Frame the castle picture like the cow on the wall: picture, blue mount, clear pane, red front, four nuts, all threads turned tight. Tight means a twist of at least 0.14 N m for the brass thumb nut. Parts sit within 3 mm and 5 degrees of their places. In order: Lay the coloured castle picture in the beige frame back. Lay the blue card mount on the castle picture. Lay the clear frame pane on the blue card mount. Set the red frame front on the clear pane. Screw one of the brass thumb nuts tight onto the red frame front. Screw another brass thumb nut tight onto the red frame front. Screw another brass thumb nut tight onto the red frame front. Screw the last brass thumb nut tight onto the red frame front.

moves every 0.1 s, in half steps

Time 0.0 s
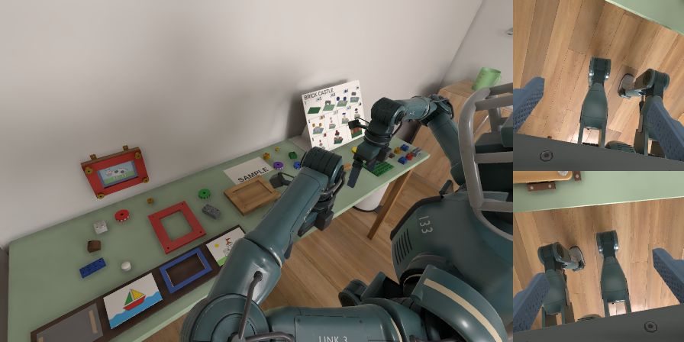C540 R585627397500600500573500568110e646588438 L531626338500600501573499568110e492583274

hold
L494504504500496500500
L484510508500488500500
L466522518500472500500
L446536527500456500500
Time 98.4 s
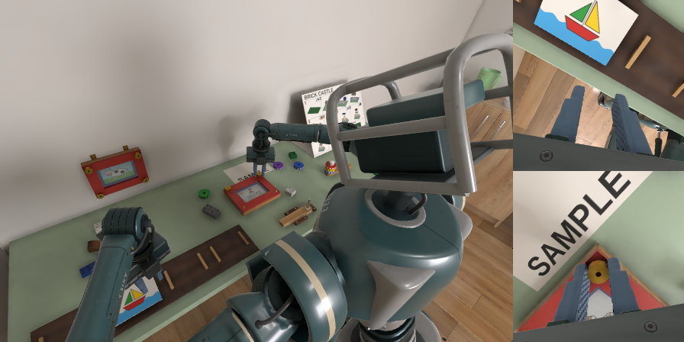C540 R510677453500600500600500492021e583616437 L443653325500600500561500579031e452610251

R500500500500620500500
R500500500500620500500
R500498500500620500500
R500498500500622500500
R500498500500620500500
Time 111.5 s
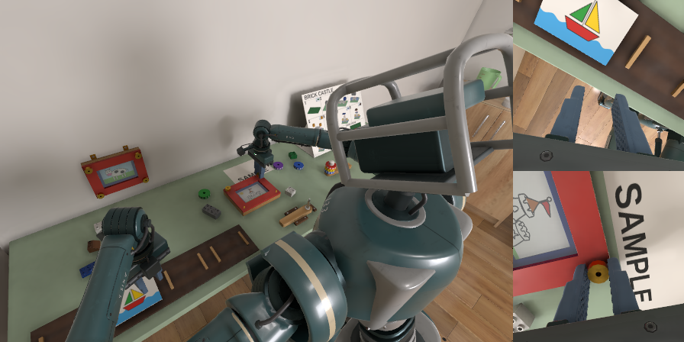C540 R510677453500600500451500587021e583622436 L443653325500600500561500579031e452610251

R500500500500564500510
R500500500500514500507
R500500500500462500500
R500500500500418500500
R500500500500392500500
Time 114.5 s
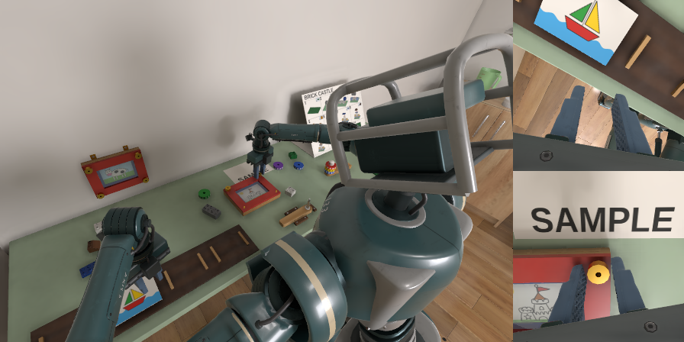C540 R511677453500600500567500574028e583615437 L443653325500600500561500579031e452610251

R500498500500524500481
R500498500500550500500
R500498500500576500500
R500500500500598500500
R500500500500608500500
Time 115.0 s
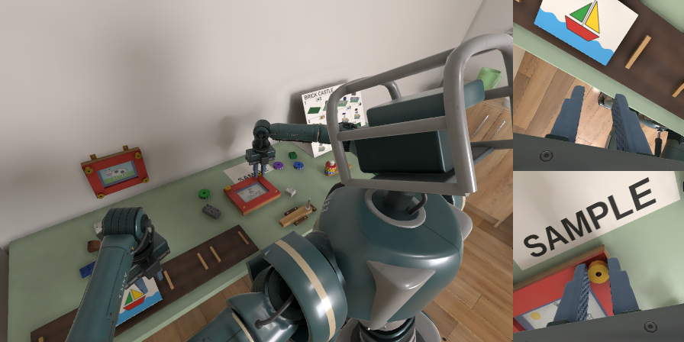C540 R510677453500600500596500530021e583616437 L443653325500600500561500579031e452610251

R500500500500610500500
R500500500500612500500
R500500500500612500500
R500500500500610500500
R500500500500606500500
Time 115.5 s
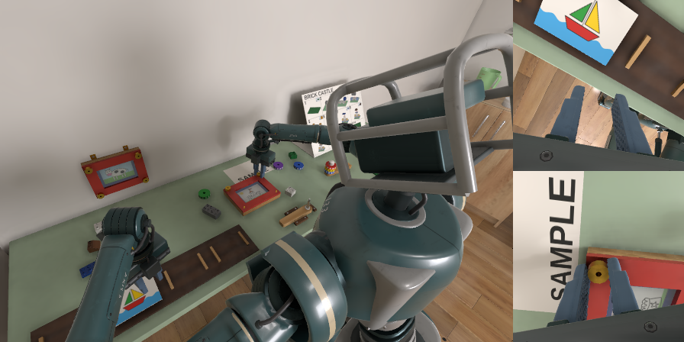C540 R511677453500600500575500434021e583617437 L443653325500600500561500579031e452610251

R500500500500582500500
R500500500500554500500
R500500500500540500500
R500500500500536500500
R500500500500536500500
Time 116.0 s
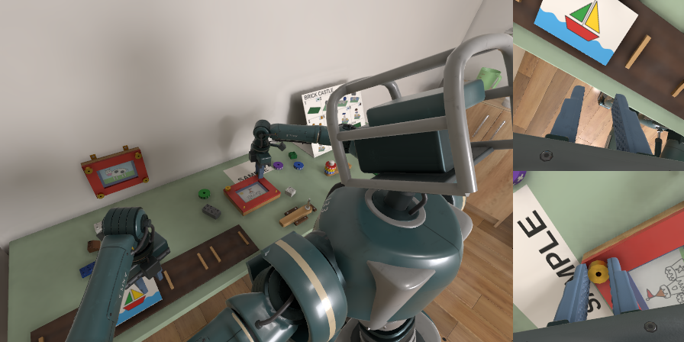C540 R511677453500600500530500405021e583617437 L443653325500600500561500579031e452610251

R500500500500542500500
R500500500500566500500
R500500500500594500500
R500500500500608500500
R500500500500612500500
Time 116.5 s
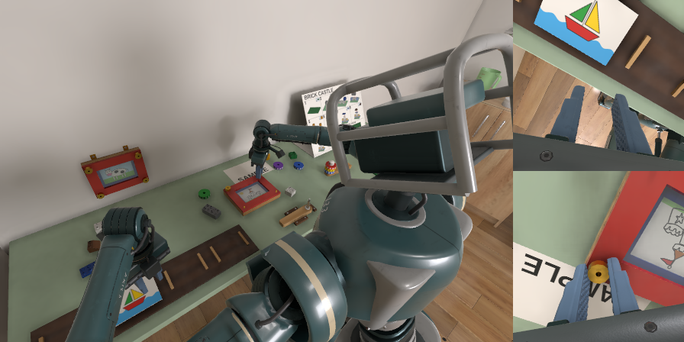C540 R511677453500600500462500407021e583618437 L443653325500600500561500579031e452610251

R500500500500610500500
R500500500500606500500
R500500500500588500500
R500502500500566500500
R500502500500554500500
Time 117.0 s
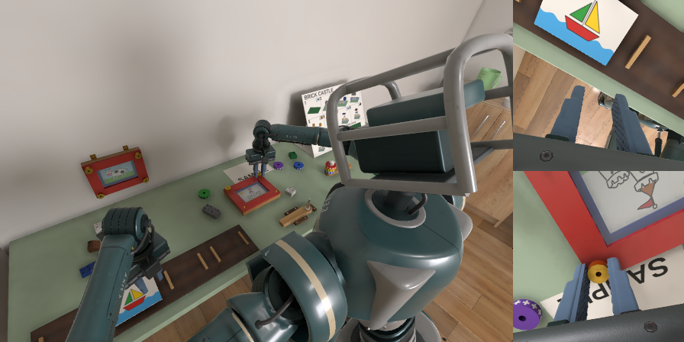C540 R511677453500600500405500468021e583619436 L443653325500600500561500579031e452610251

R500502500500548500500
R500504500500548500500
R500504500500548500500
R500504500500546500500
R500504500500546500500
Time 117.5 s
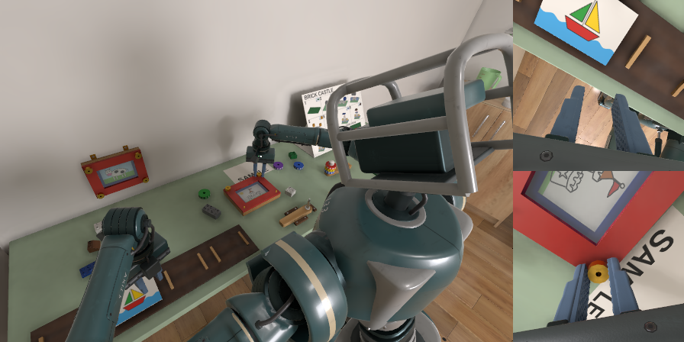C540 R511677453500600500401500512021e583620436 L443653325500600500561500579031e452610251

R500504500500546500500
R500504500500546500500
R500504500500546500500
R500504500500546500500
R500504500500548500500
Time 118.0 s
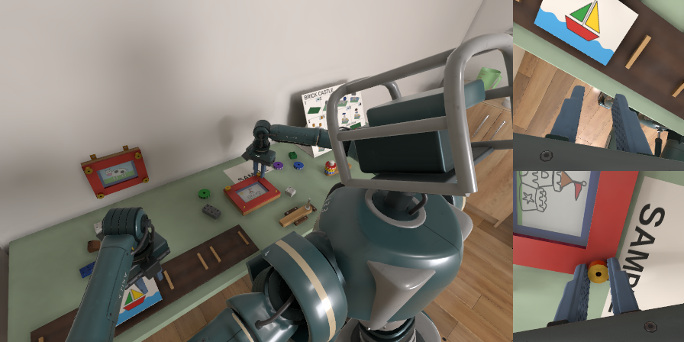C540 R510677453500600500415500553021e583621436 L443653325500600500561500579031e452610251

R500504500500544500500
R500504500500534500500
R500504500500522500500
R500504500500516500500
R500500500500498500500
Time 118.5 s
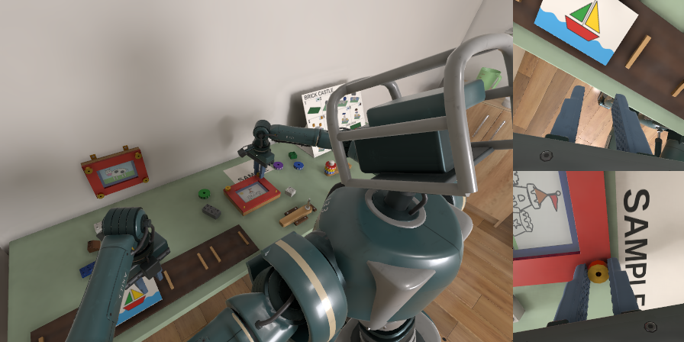C540 R510677453500600500433500574021e583621436 L443653325500600500561500579031e452610251

hold
hold
hold
hold
R500504500500506500500
R500506500500512500500
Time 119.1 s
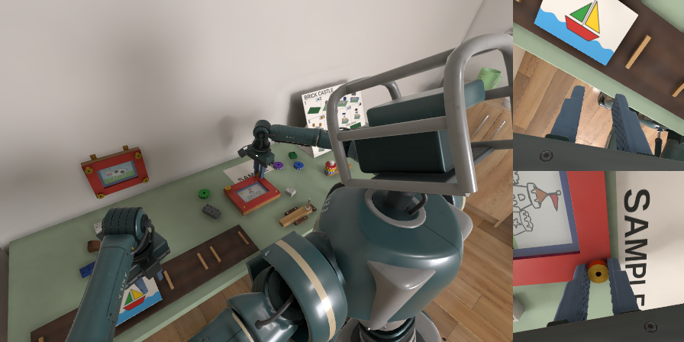C540 R511677453500600500433500574021e583621436 L443653325500600500561500579031e452610251

R500508500500520500500
R500508500500524500500
R500508500500518500500
hold
hold
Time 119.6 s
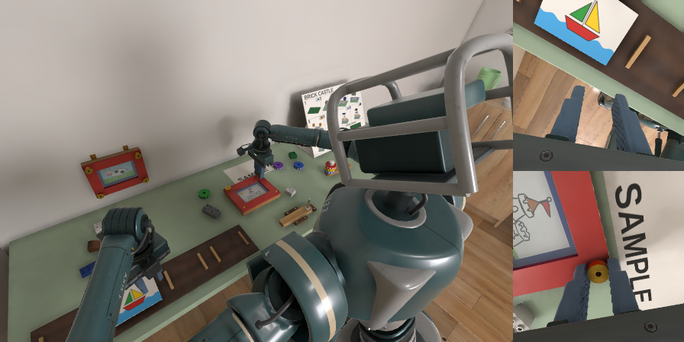C540 R510677453500600500442500582021e583622436 L443653325500600500561500579031e452610251

R500504500500502500510
R500500500
hold
hold
hold
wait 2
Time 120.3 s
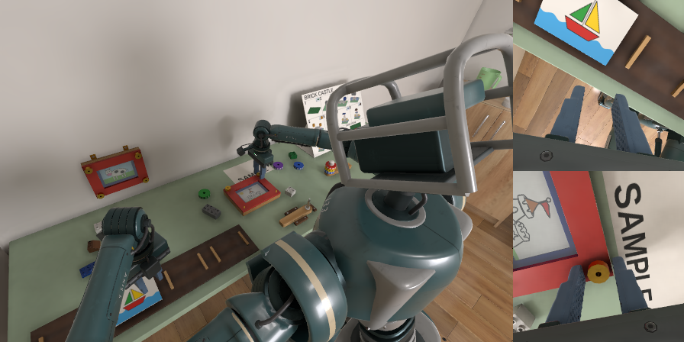C540 R510677453500600500443500582031e583622436 L443653325500600500561500579031e452610251

R500486500
R504470500500498500500
R516446496500488500500
R532430490500476500500
R556436487500460500500
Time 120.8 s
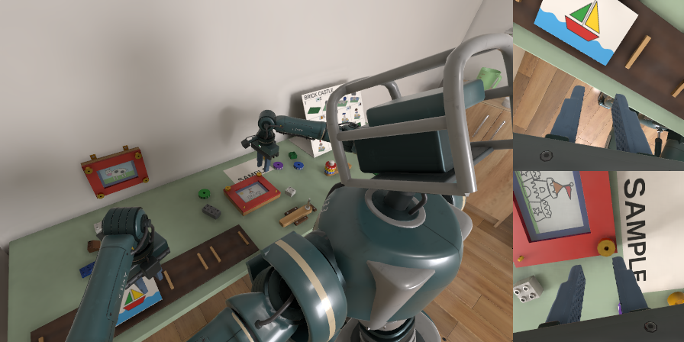C540 R515665452500600500433499574031e587617438 L443653325500600500561500579031e452610251

R574458483498446500500
R582478481498440498500
R582490481500438498500
R582498479500438500500
R582500479500440500503
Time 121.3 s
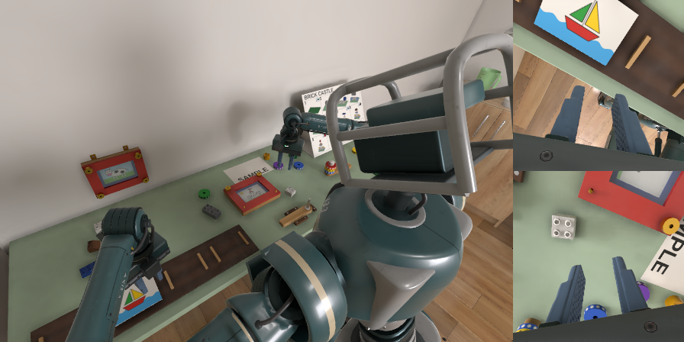C540 R537660446500600501404499527031e609615441 L443653325500600500561500579031e452610251

R582502481498440498500
R582502481498440498500
R582502481500440500500
R580500481500440500500
R580502479500440498500
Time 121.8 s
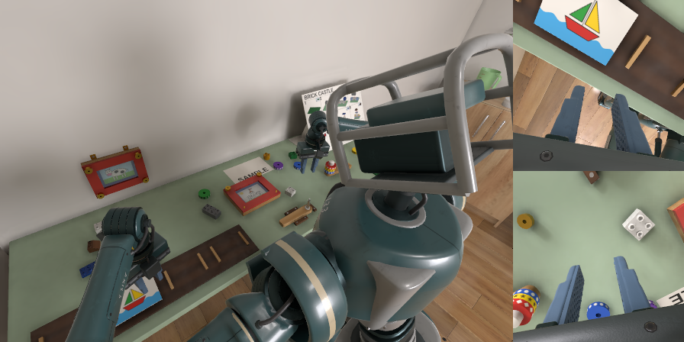C540 R559660441500600501404500472034e631615437 L443653325500600500561500579031e452610251

R580504479500440498500
R580510481498440500500
R580518483498442500500
R570534483500448500500
R554546487500458500500
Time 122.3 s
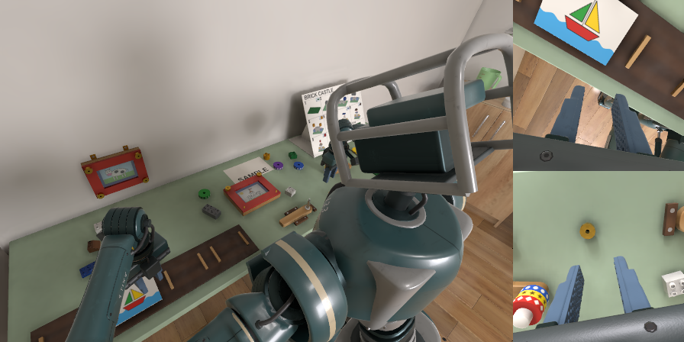C540 R579666436500600501431500428034e652613427 L443653325500600500561500579031e452610251

R532546492500476498500
R512534498500492498500
R502518500500498500500
hold
hold
hold
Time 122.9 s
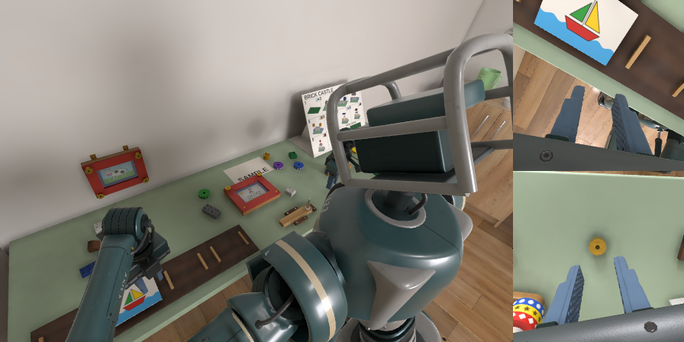C540 R582672435500600500436500423034e656613424 L443653325500600500561500579031e452610251

R504516496500502500500
R506530494
R508540492500502500500
R508542492500502500500
R506540494
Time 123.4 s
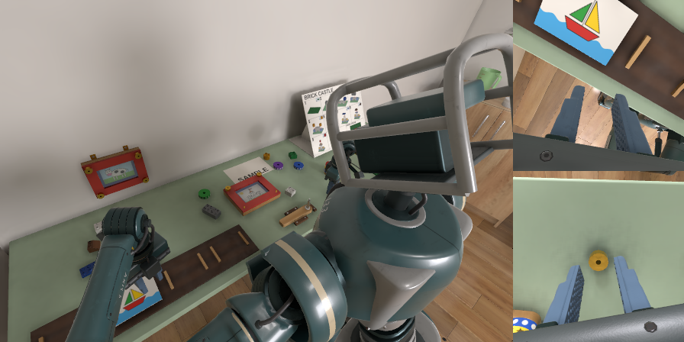C540 R584679434500600500435500424034e657615423 L443653325500600500561500579031e452610251

R502528498
R500514500
hold
hold
R500500500500502500485
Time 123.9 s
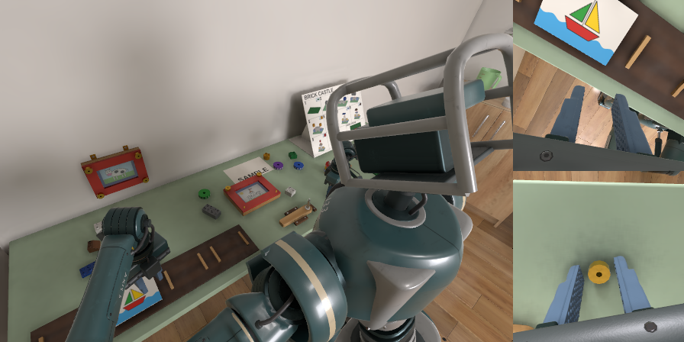C540 R584683434500600500435500424034e657616423 L443653325500600500561500579031e452610251

hold
hold
hold
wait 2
R500486500
R498468500500498500500
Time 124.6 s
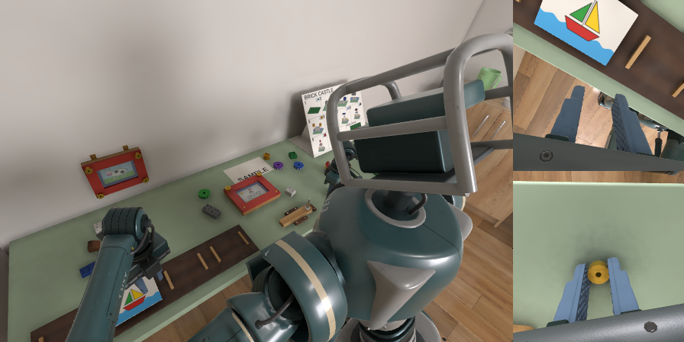C540 R584682434500600500434500425021e657615423 L443653325500600500561500579031e452610251

R492440498500490500500
R482418494500478500500
R460416488500454500500e466486528
R438428481500430498500e440492545
R426452479500416498500e426500549
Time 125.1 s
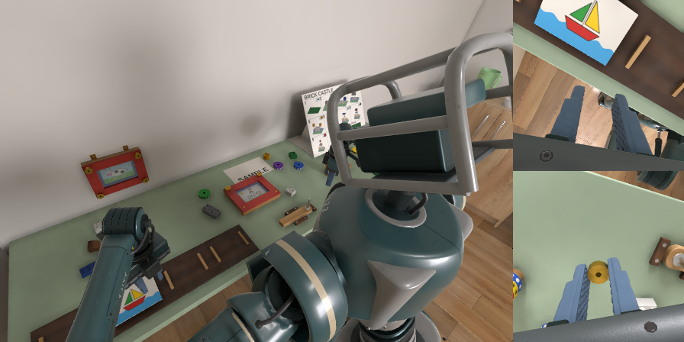C540 R576663431500600501463501407021e650612428 L443653325500600500561500579031e452610251

R424476479498412498500e420508545
R422492479498410500500e416510539
R422498479500412500500e418510533
R422498477500410500500e416504529
R422500477500410500500
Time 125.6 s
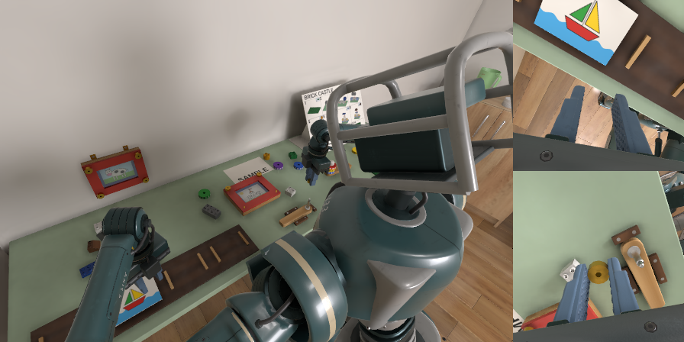C540 R555660425501600500543500410021e627614438 L443653325500600500561500579031e452610251

R424500479500412500500
R424500479500412502500
R422500479500410502500
R422500479500412500500
R424500479500412500500
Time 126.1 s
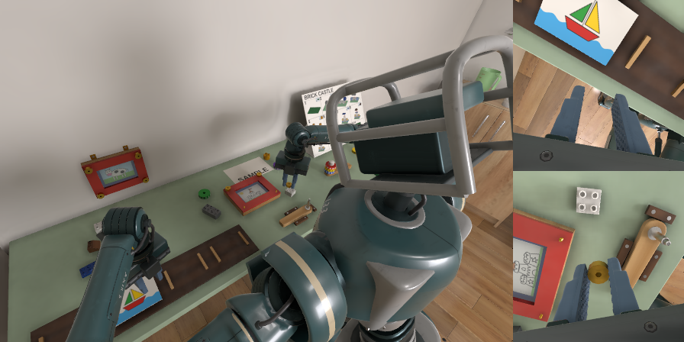C540 R534660420501600500596499471021e604615441 L443653325500600500561500579031e452610251

R424500479500410500500
R422500479500410500500
R424500479498412500500
R422498477498410502500
R424500477500410502500
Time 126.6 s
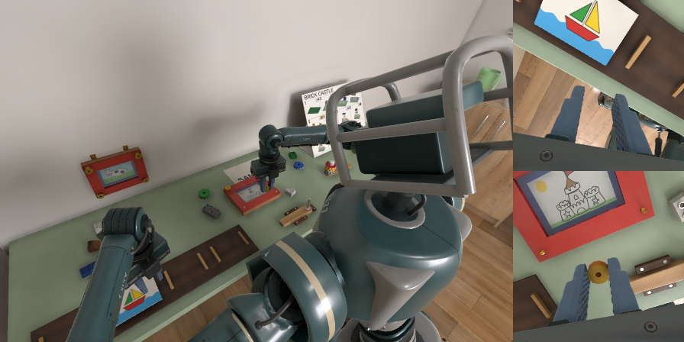C540 R513660414501600499586500552021e583614437 L443653325500600500561500579031e452610251

R424506479500412502500
R424514479500412500500
R432530481500420500500
R442544483500432502500
R466544492500460502500
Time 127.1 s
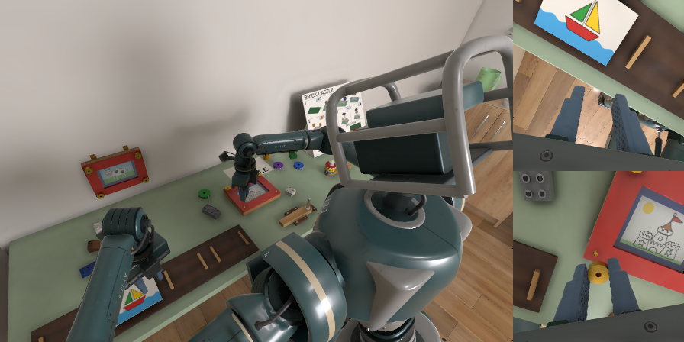C540 R494666409501600500527500596021e566615429 L443653325500600500561500579031e452610251

R488534498500484502500
R498518500
hold
hold
R508506498502500500500
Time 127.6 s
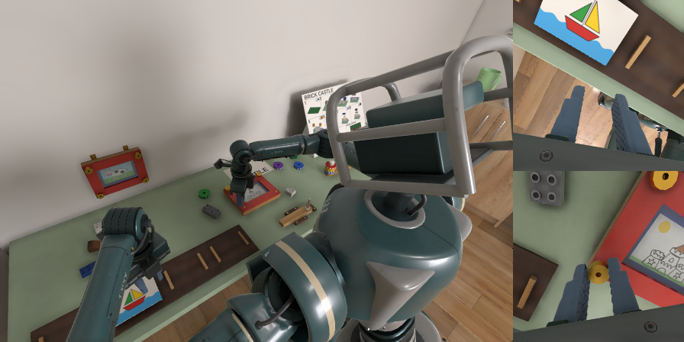C540 R493671408500600500520500598021e565617428 L443653325500600500561500579031e452610251

R516512498
R516518498
R510518498
R506512500
R502504500
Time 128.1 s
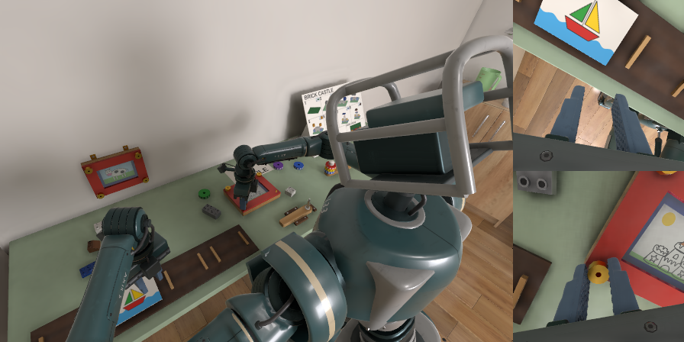C540 R496675408500600501520499598021e567619429 L443653325500600500561500579031e452610251

hold
hold
R500502498
R500504500
R500506500
R500508500
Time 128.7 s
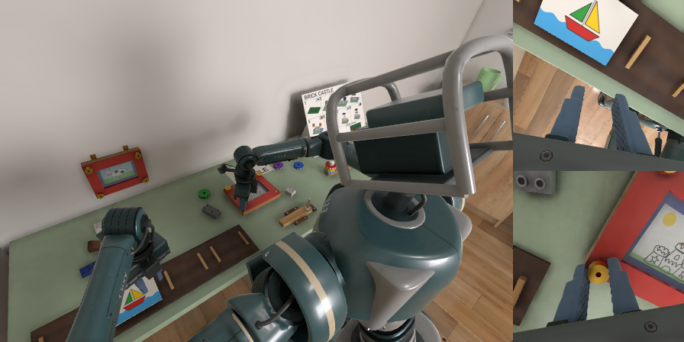C540 R496675408500600500520500598021e567619429 L443653325500600500561500579031e452610251

R500508500
R500504500
hold
hold
R500502500500522500497
R500502500500550502497
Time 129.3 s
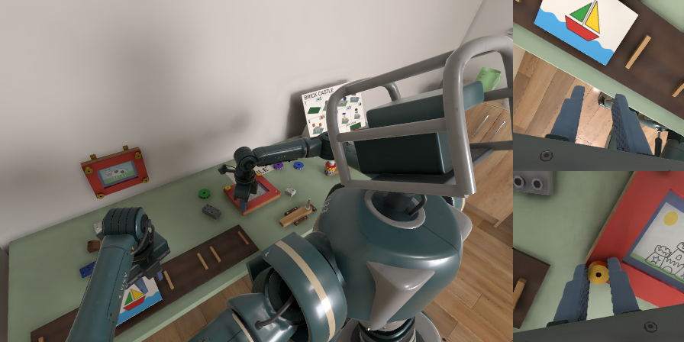C540 R496676408500600500526500597021e567620429 L443653325500600500561500579031e452610251

R500504500500580502500
R500504500500600500500
R500504500500610500500
R500504500500614500500
R500504500500614502500
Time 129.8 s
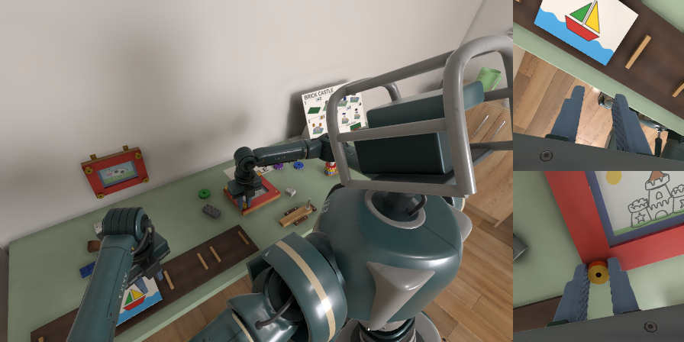C540 R496676408500600501591500541021e567622429 L443653325500600500561500579031e452610251

R500504498500612502500
R498504498500614502500
R498502498498614500500e502520494
R498502498498614502500
R500504500500612502500
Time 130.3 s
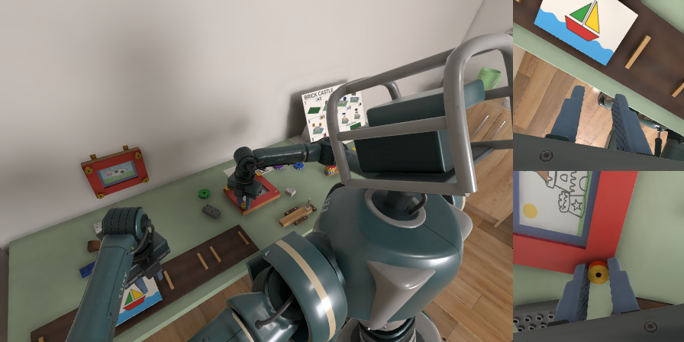C540 R496676408500600501582500443021e567625428 L443652325500600500561500579031e452610251

R500504500500614500500
R500502500500616500500
R500502500500614502500e500524492
R498502500500612502500
R498502500500612502500
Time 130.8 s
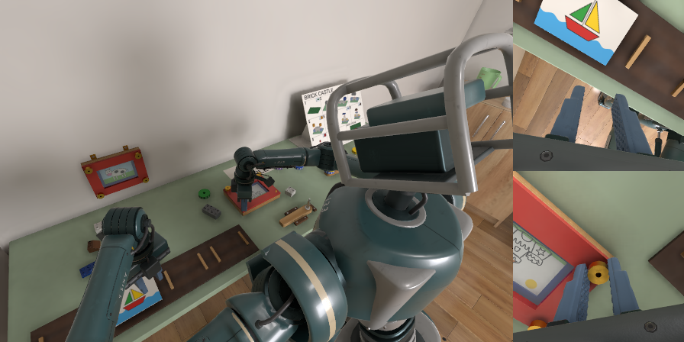C540 R496676408500600501492501400021e567630426 L443653325500600500561500579031e452610251

R500502500500612500500
R500502500500612500500
R500504500500612502500e500512496
R500504500500612502500e502504500
R500504500500612502500
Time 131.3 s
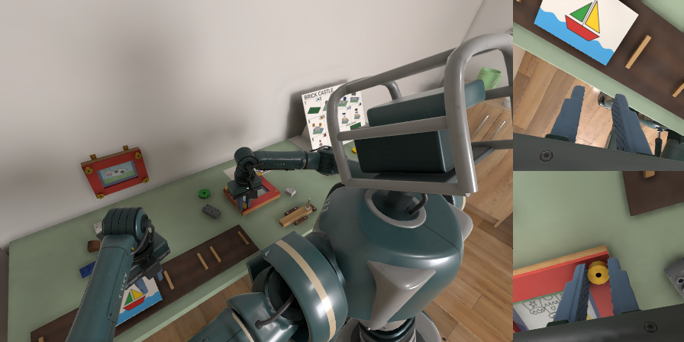C540 R496677408500600501410500456021e567633425 L443653325500600500561500579031e452610251

R500502500500614500500e500500500
R500502500498612500500
R500502500498614500500
R500502500500608500500
R500502500500588500500
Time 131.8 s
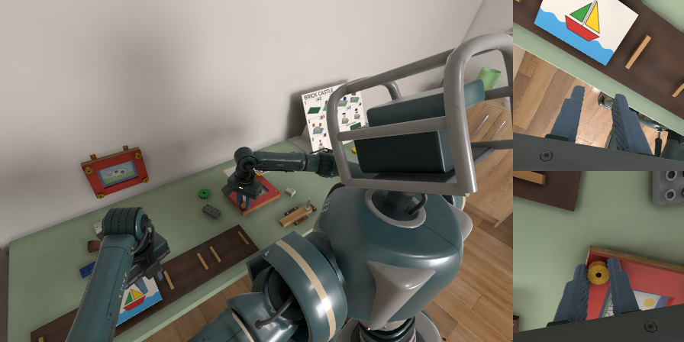C540 R496677408500600500416500554021e567636424 L443653325500600500561500579031e452610251

R500502500500560500507
R500502500500510500500
R500502500500462500500
R500500500500418500500
R500500500500392500500
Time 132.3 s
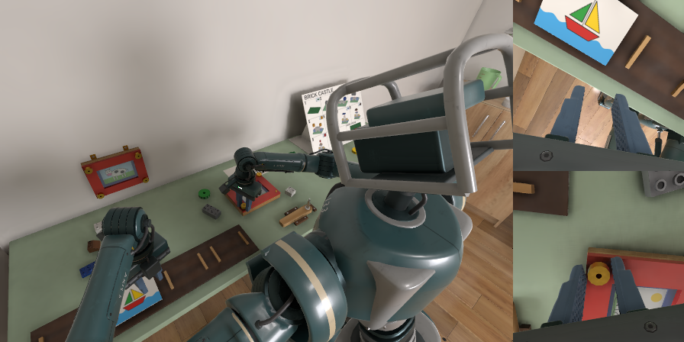C540 R496677408500600500413500549028e567635424 L443653325500600500561500579031e452610251

R500500502500382500500
R500500502500380500500
R500500500500382500500
R500500500500380500500
R500500500502380498500
